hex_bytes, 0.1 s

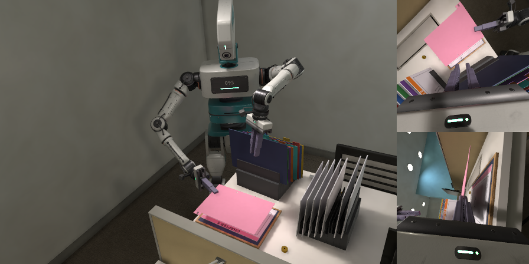R -31 1060 1245, 50 0 -86, 0 100 0, 0. L 163 837 1233, -16 98 -8, -43 0 90, 19. Base. Camera 1891, -5 50 87, 99 11 0

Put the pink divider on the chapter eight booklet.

7D68097EE800800800FFF7BB7DF7947D783C7DCD90800800800
